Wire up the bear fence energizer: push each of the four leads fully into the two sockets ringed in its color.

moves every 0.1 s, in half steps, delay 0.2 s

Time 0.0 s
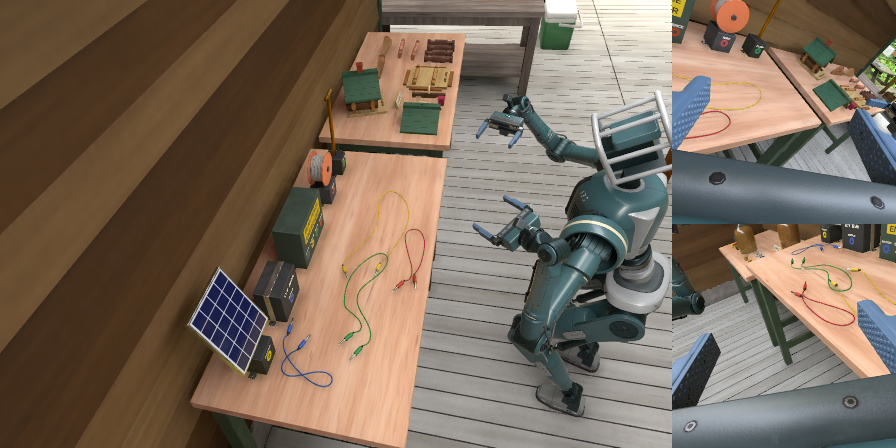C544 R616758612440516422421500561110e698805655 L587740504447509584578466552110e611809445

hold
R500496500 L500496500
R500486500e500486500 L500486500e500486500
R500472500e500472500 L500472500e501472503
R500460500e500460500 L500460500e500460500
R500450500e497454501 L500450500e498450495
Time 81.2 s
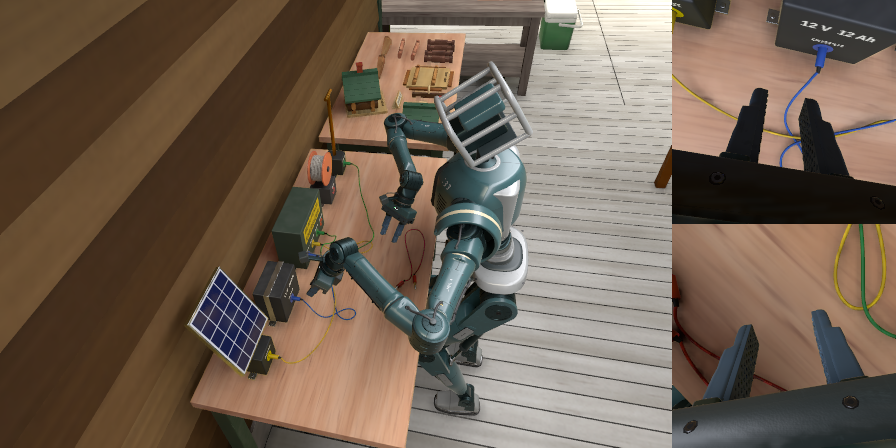C544 R517803542462586467433499574044e533752637 L455778473449585513524500597027e531745411

R529522396500476500500e463518399
R527524409498480499500e475520414
R522520428498484499500
R513514455500490500500
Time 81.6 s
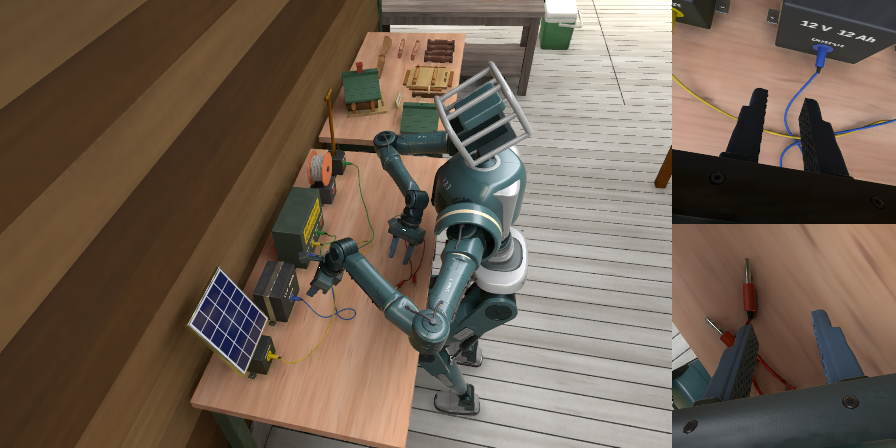C544 R524807518469587461421500561044e522755615 L455778473449585513524500597027e531745411

R507506481
R502502496497498501500
hold
R499500502500500500500
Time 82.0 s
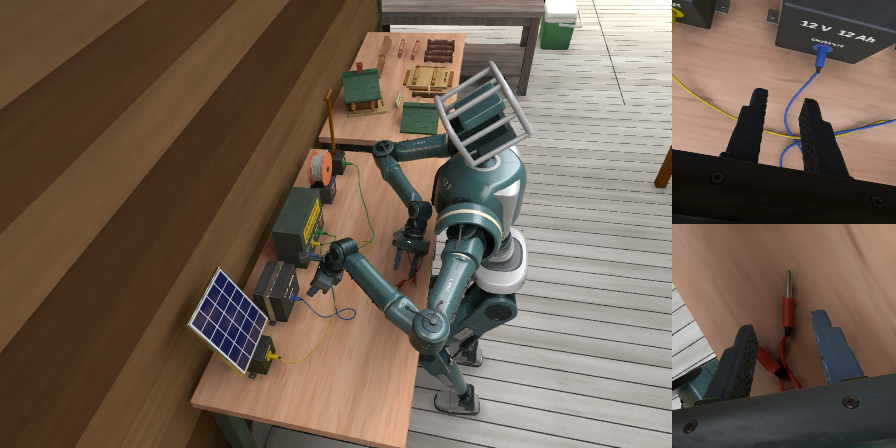C544 R526809510472587459417500556044e519758604 L455778473449585513524500597027e531745411

R494510495500502500485
R487530487500502500500
R485546486500502500500
R487550489
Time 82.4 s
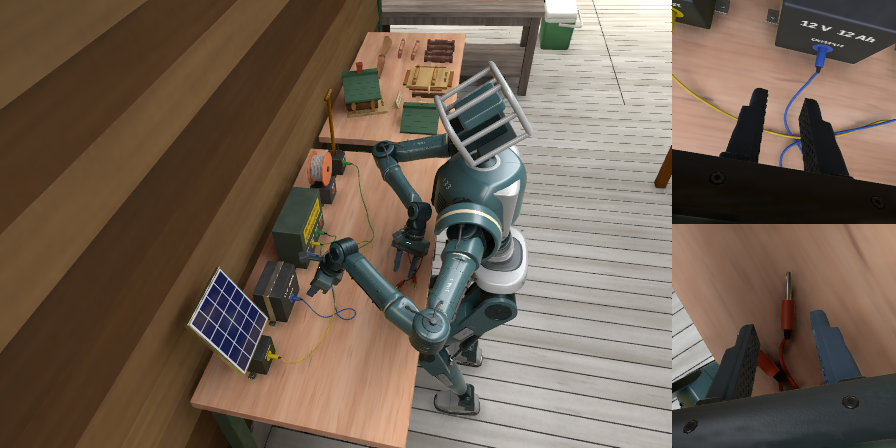C544 R525811509472586459418500557037e520759604 L455778473449585513524500597027e531745411

R493542492500502500500
R497528496
R500514500
R499508502
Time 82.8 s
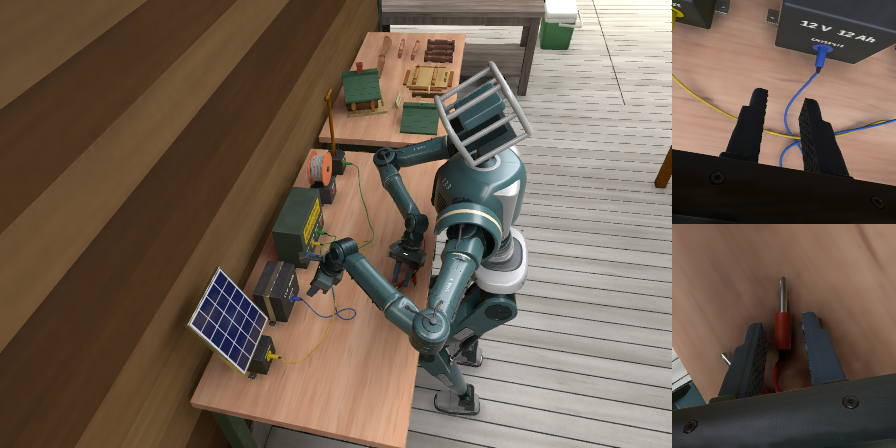C544 R523820507471587459418500558029e521764602 L455778473449585513524500597027e531745411

hold
R499508502503500499471
hold
hold
hold
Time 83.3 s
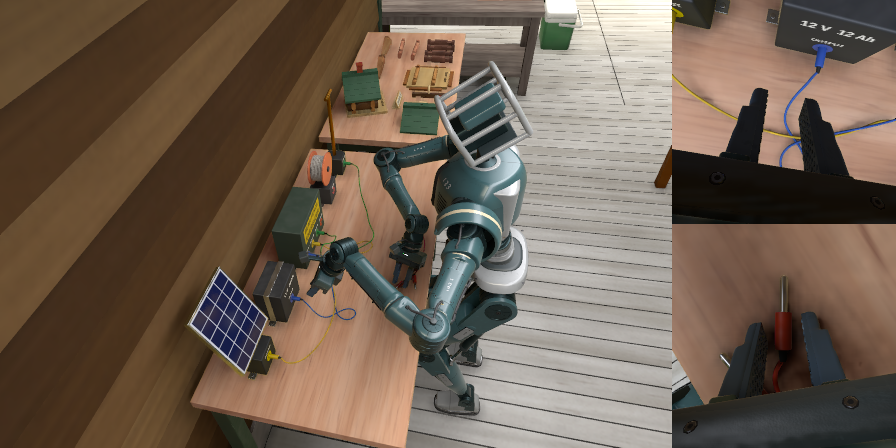C544 R523821507471586459418500558029e521765602 L455778473449585513524500597027e531745411

hold
hold
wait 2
R495486506502506501500
R490460511502512501500e492474503
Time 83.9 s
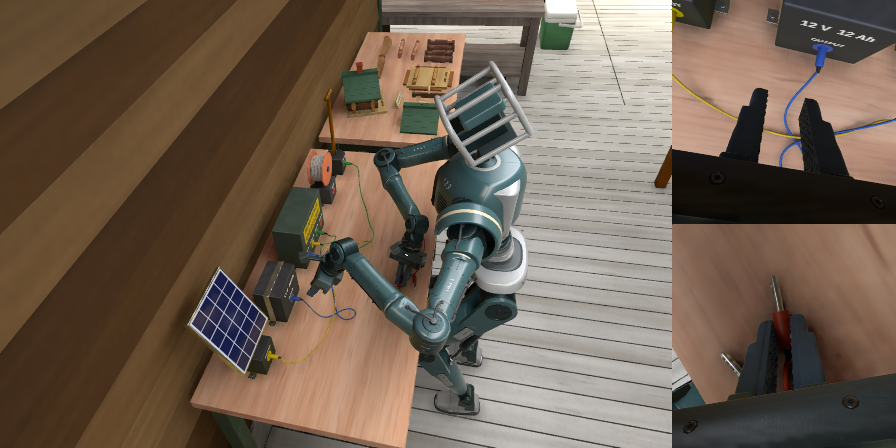C544 R523821507472587459418501558012e521765602 L455778473449585513524500597027e531745411

R485432517499522502500e490464506
R477422529499530502500e493462510
R464436547499536502500
R452458561499538502500
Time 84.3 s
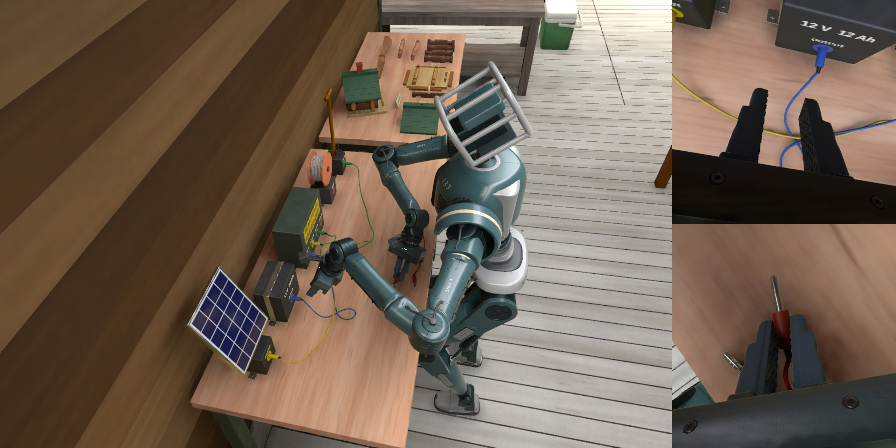C544 R521813509467586462424500565012e520761602 L455778473449585513524500597027e531745411

R444478573499538502500
R440490582501536503500
R437496587501536503500
R436500589499536502500
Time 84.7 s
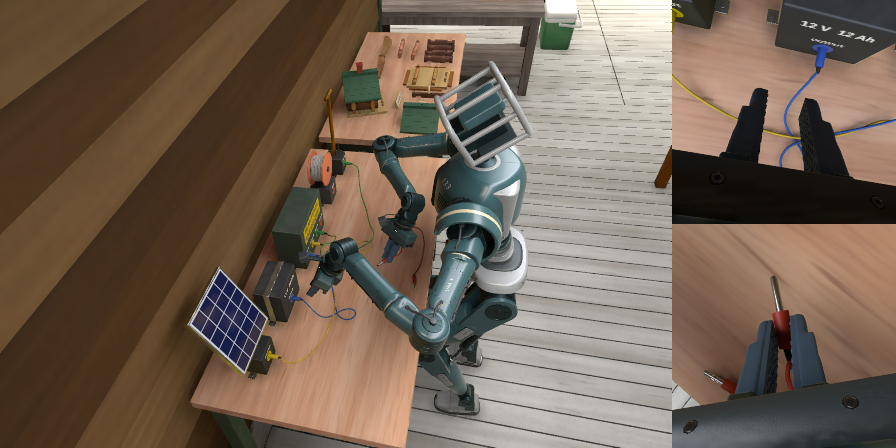C544 R512803522457586472445500583012e521756611 L455778473449585513524500597027e531745411

R436500589499536502500
R437500587499538502500
R439500588501538503500e523492545
R439500588501536503500e522486542
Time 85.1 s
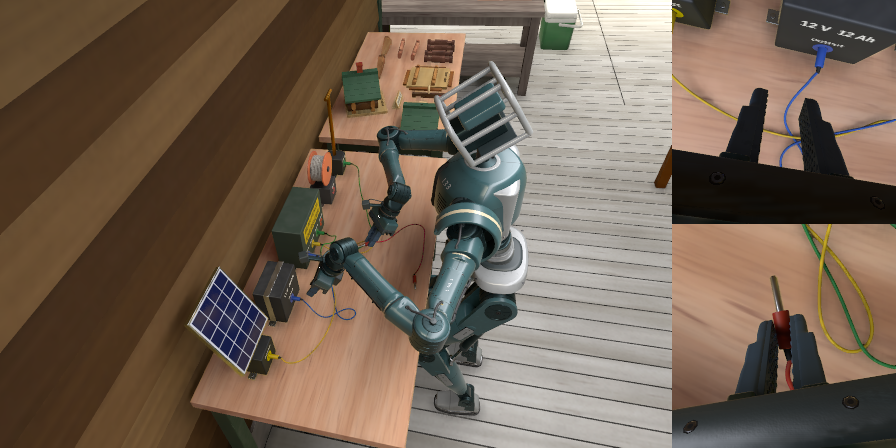C544 R498802541450585484469499595012e526756625 L455778473449585513524500597027e531745411

R439498588499536502500
R439500588498536504500
R440512580500536504500
R444524568501534503500
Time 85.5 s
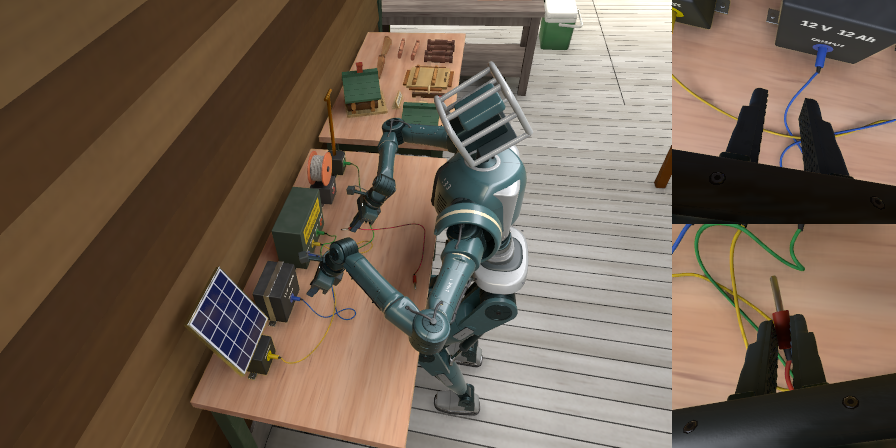C544 R484802561446584499497499600012e531754634 L455778473449585513524500597027e531745411

R457534546500526500500
R472538524499518502500
R487526509
hold
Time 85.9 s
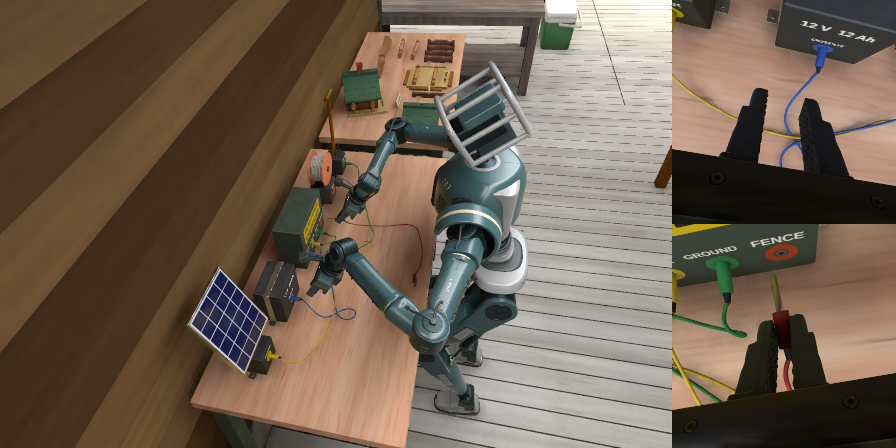C544 R473807575447584512521500598012e533757637 L455778473449585513524500597027e531745411

hold
R501500498
hold
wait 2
R499500497
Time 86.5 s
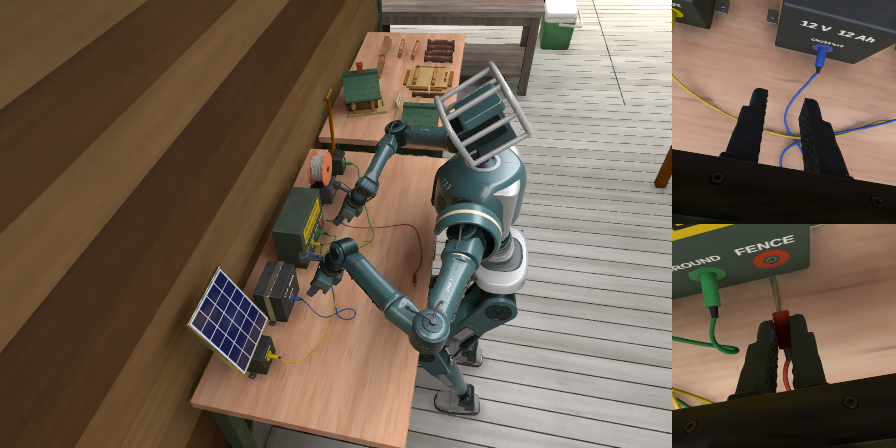C544 R471810577446583514525500597012e533758636 L455778473449585513524500597027e531745411

hold
hold
hold
R489508504500502500500
R480516508
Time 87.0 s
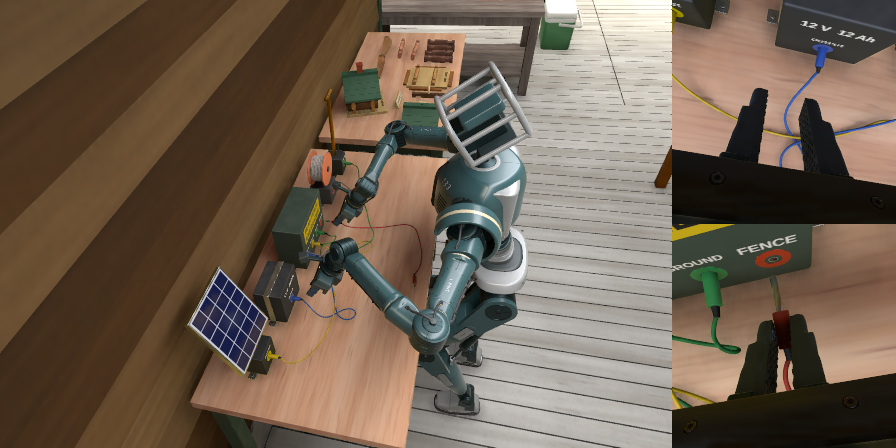C544 R471810576446583514525500597012e533758636 L455778473449585513524500597027e531745411

R479514507
R482504505
R485500504
R485500504
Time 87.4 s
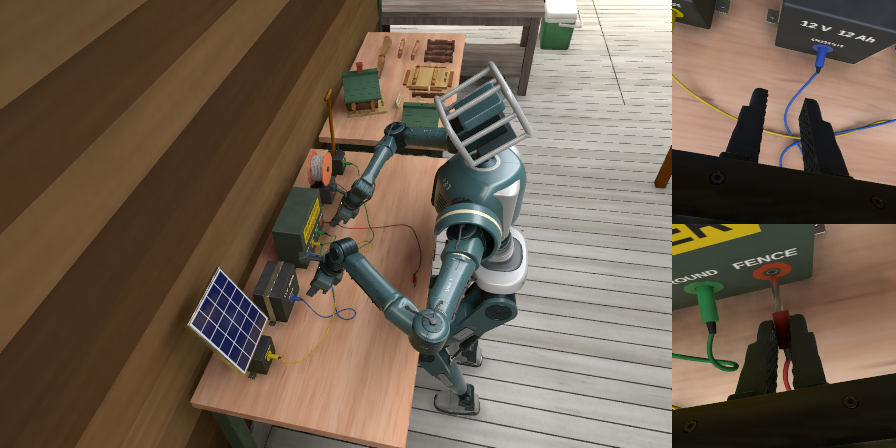C544 R467813578447583514526500597012e533759635 L455778473449585513524500597027e531745411

R479498505
R474498507
R470498507
R462498510
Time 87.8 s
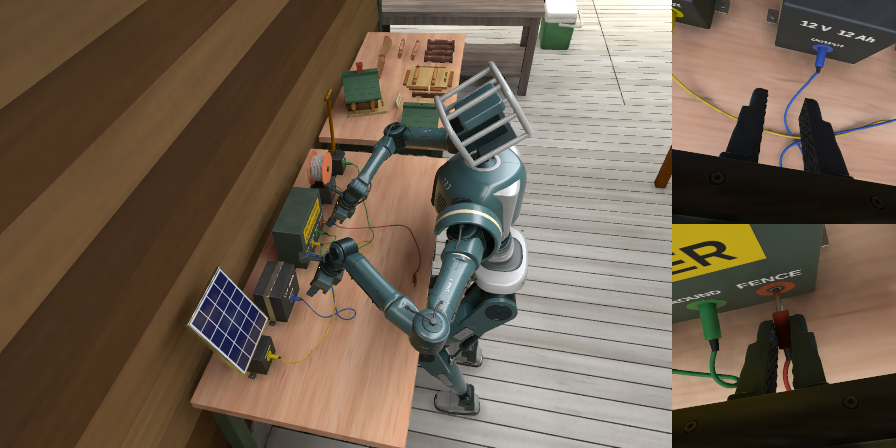C544 R464813578448584514526500597012e532759634 L455778473449585513524500597027e531745411

R461500512
R461500512
R479500507
R489502504
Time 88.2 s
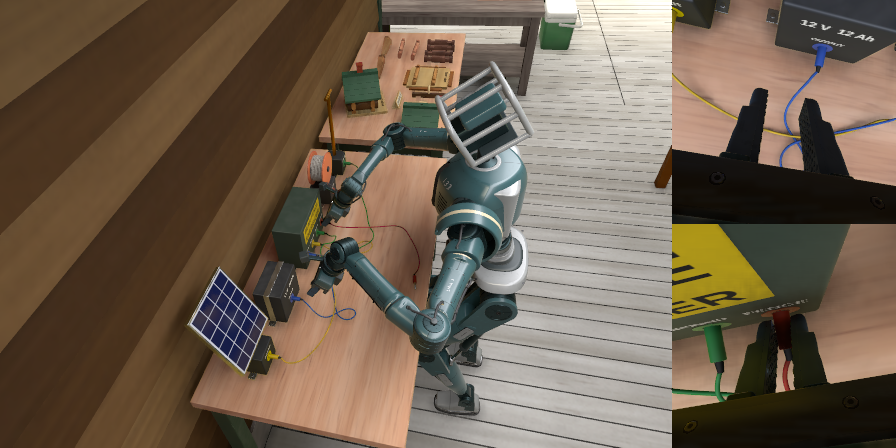C544 R460813579449585514526500597012e531759633 L455777473449585513524500597027e531745411

R497502501e499492502
R504502500e499492502
Re503502504
R505502498
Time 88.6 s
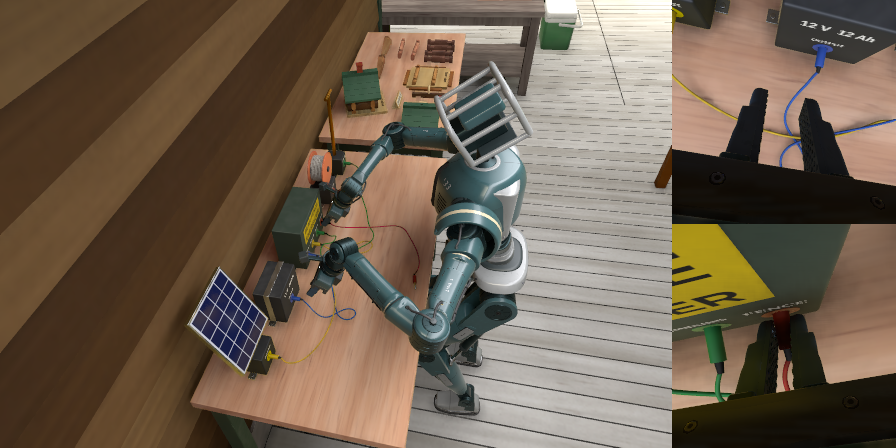C544 R460813579448584514526500597012e531758633 L455778473449585513524500597027e531745411

hold
hold
R505502498502500501515
hold
hold
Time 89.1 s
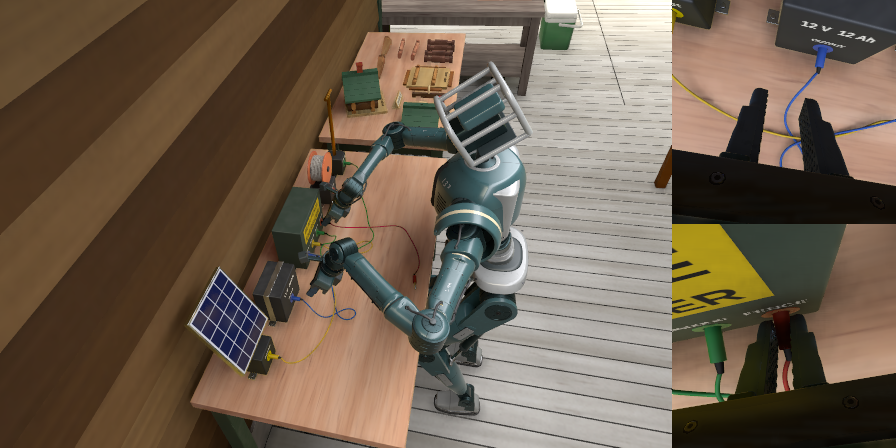C544 R460813579447584514526500597012e531758633 L455778473449585513524500597027e531745411

R502500501
hold
hold
R505488498
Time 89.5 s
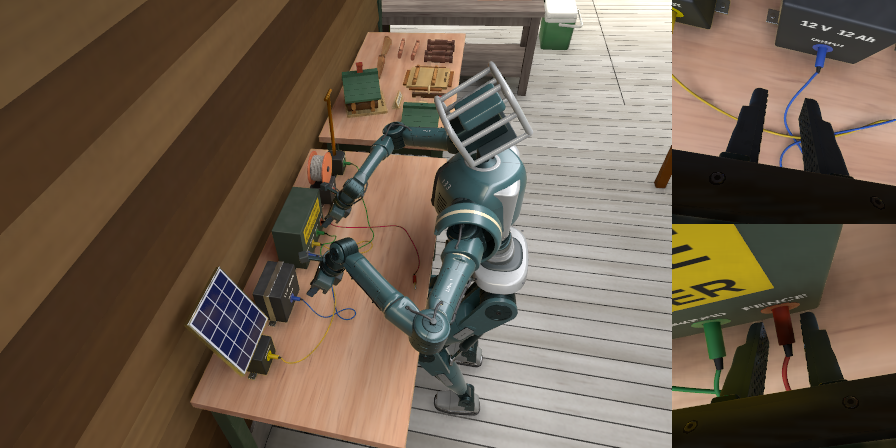C544 R461813579447583515526500597027e531758633 L455778473449585513524500597027e531745411

R518470495500498500500
R534456490500490500500
R548454484500478500500
R556462476501468498517
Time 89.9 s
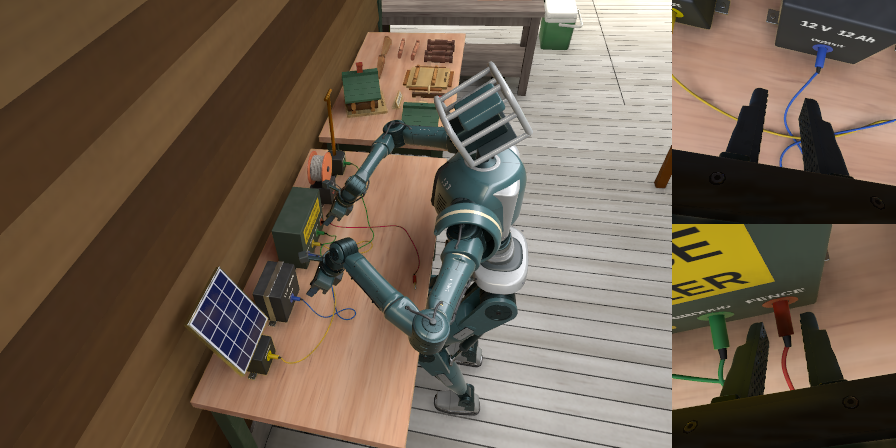C544 R463809578447583514524500597027e531757634 L455778473449585513524500597027e531745411

R556474468501464498500
R553484461501462498500
R551494456499462497500
R549498451499464497500
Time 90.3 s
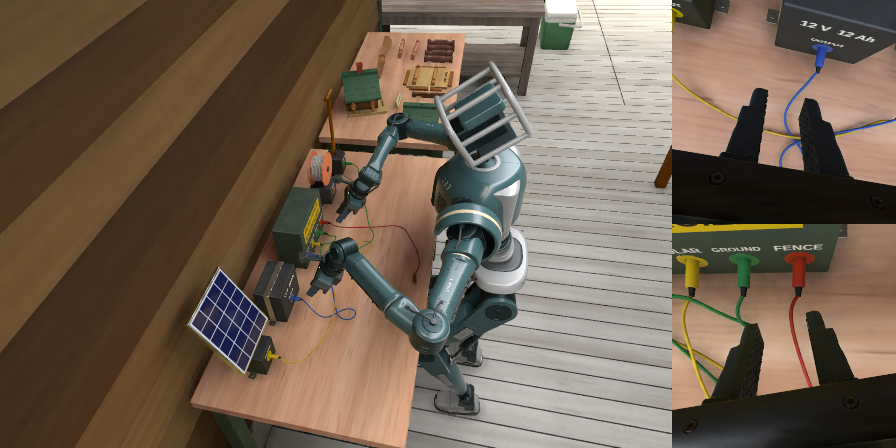C544 R475801573445583501500499600040e535753640 L455778473449585513524500597027e531745411

R551500447501464498500e498496499
R552502445501462498500e496494496
R553502448501464498500e494494495
R552502450501464498500
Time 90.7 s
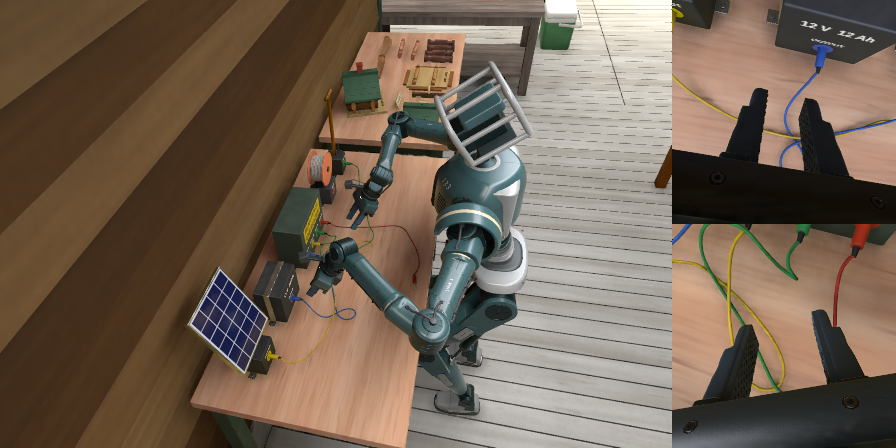C544 R486800562448584486472499596044e536752641 L455778473449585513524500597027e531745411

R550500449501462498500
R551500447501462498500
R553502448501464498500
R553502448498464499500
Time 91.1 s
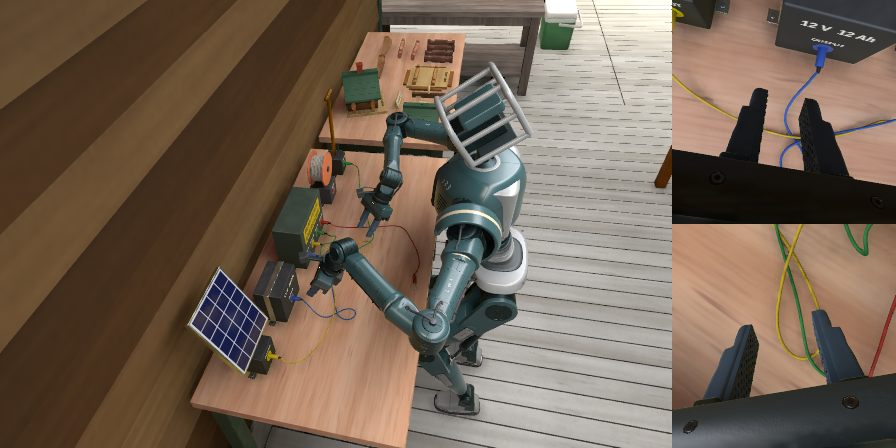C544 R497800550455585473446498584044e535752640 L455778473449585513524500597027e531745411

R552500450498464499500
R553500451501464498500e482494473
R553502451501462498500e481492471
R552506450501462498500
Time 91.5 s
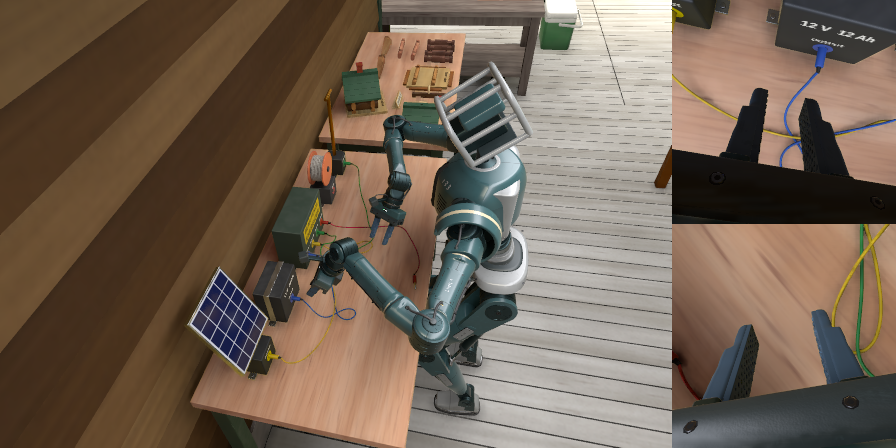C544 R509801539464585461425499567044e532753636 L455778473449585513524500597027e531745411

R551508451501464498500
R553510452501464498500
R553512452501464498500
R553516452499464497500
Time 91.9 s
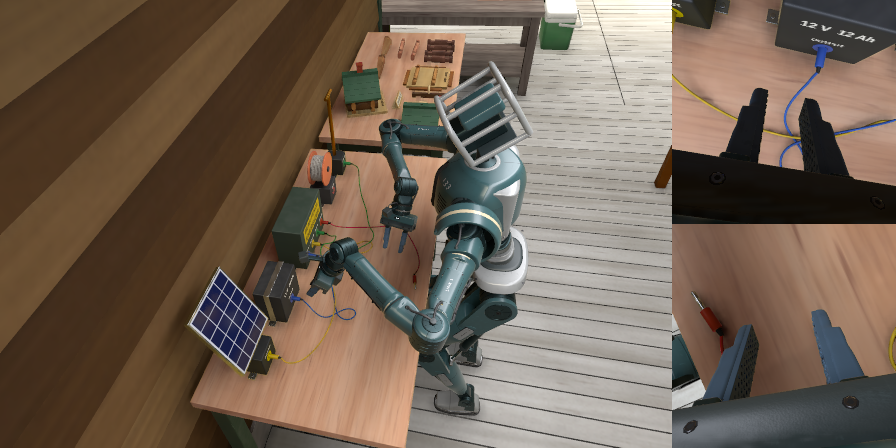C544 R520802528477586454410499543044e527752629 L455778473449585513524500597027e531745411

R552518454498464499500e484508461
R544518461500468500500e485502463
R533514469501474498500
R523510480501482498500
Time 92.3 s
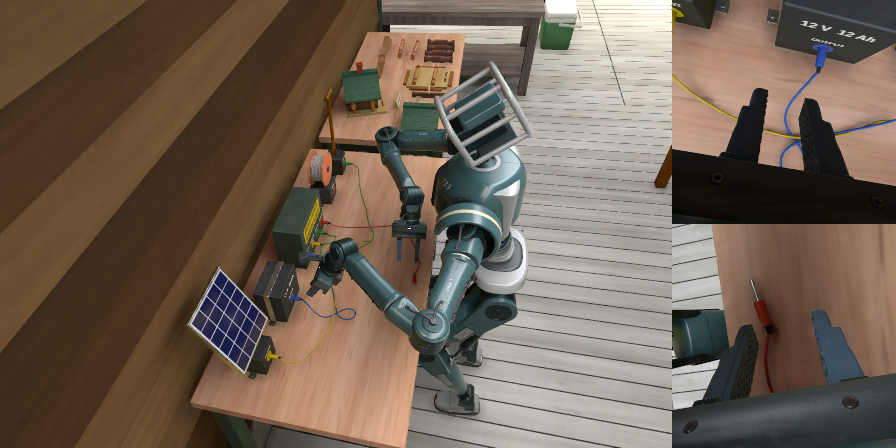C544 R532805518491586449401500517044e523754620 L455778473449585513524500597027e531745411

hold
hold
R500500500
hold
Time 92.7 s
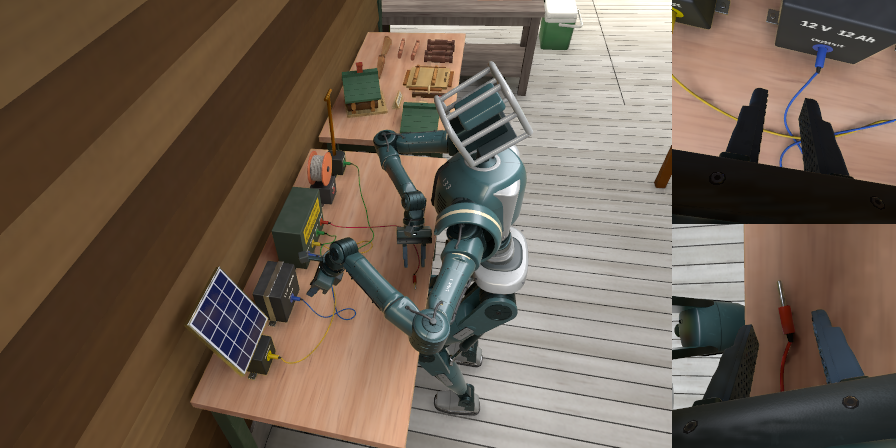C544 R536807514497586450400500506044e522755615 L455778473449585513524500597027e531745411

R499508497500500500482
R501522494499502502500
R501538489
R499550488498502499500
R500550491498502499500
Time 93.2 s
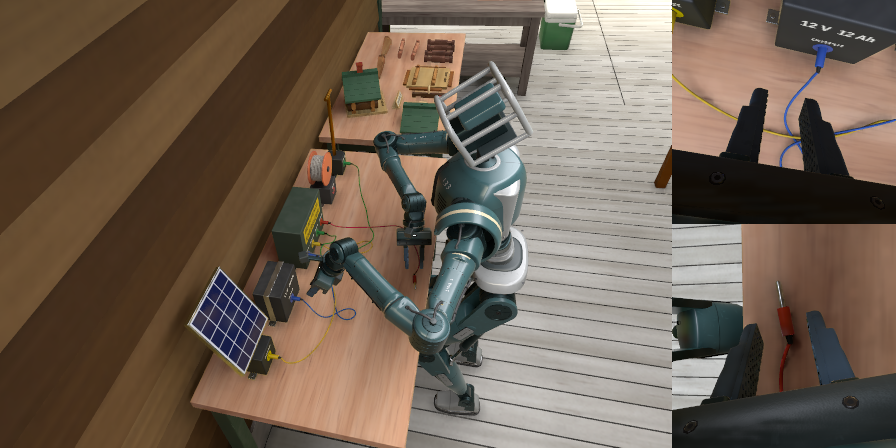C544 R536809513496586449400500507031e522756614 L455778473449585513524500597027e531745411

R502538496
R500524500
R499516502
R500510500
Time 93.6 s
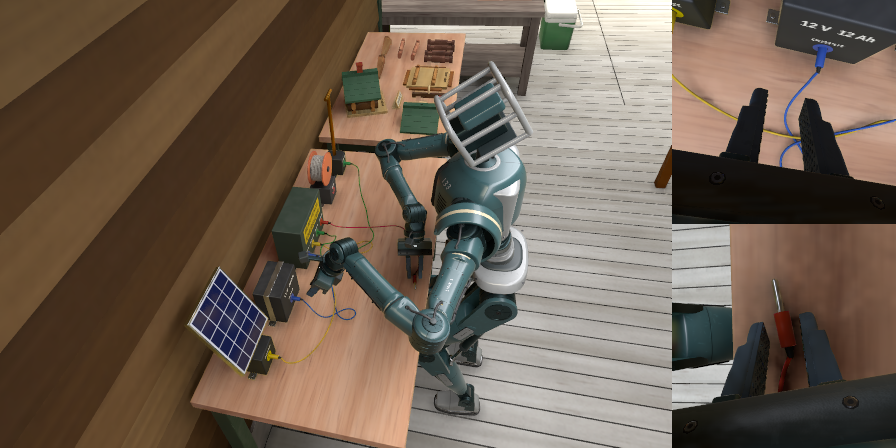C544 R536819511496586448400500508026e523764613 L455778473449585513524500597027e531745411

hold
hold
R500506500502500501474
hold
hold
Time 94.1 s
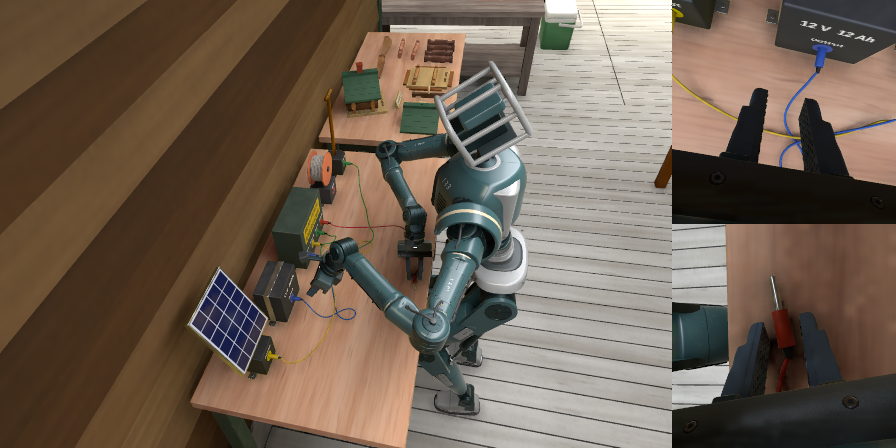C544 R536821512496585448400500508026e523765613 L455778473449585513524500597027e531745411

hold
hold
hold
hold
